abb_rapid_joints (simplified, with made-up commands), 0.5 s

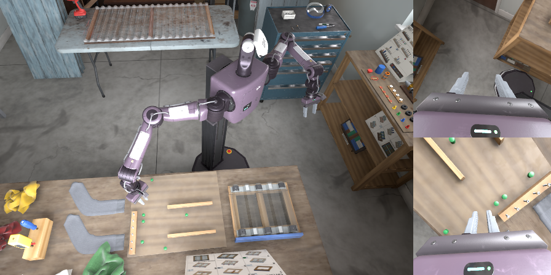R joints 86 127 -113 68 -62 24 19, 42 -718 108, 20 5 -98, 26 -97 0, 20. L joints 89 111 -94 133 -64 -5 91, 354 387 204, 35 -12 -93, -34 -94 -1, 62. Torso joints 789. Base. Camera 615 -833 1404, -40 41 -82, 70 71 2
T_ROB_R: MoveAbsJ [85.7,126.7,-113.4,67.6,-61.9,23.7,19.2], v10, fine, tool0;
T_ROB_R: g_MoveTo 19.6;
T_ROB_L: MoveAbsJ [88.6,110.6,-94.0,132.8,-63.8,-4.5,90.8], v10, fine, tool0;
T_ROB_L: g_MoveTo 62.0;
Set_torso [789.2];
Set_base [0.0,0.0,0.0];

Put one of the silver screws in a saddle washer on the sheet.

T_ROB_R: MoveAbsJ [85.5,127.4,-112.5,69.3,-62.2,22.7,19.9], v200, fine, tool0;
T_ROB_L: MoveAbsJ [88.5,110.1,-94.3,131.5,-63.3,-4.3,90.1], v300, fine, tool0;
Set_base [-66.5,-82.5,4.4];
